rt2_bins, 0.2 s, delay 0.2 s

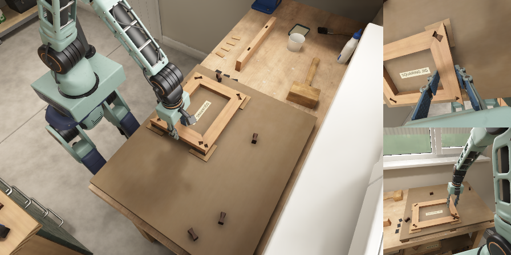R 437 68 101, 0 14 -99, 1 -99 -14, 46. Base. Camera 754 -329 864, -31 46 -83, 83 55 0

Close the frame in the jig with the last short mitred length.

0 128 128 125 128 128 128 191 128 128 128
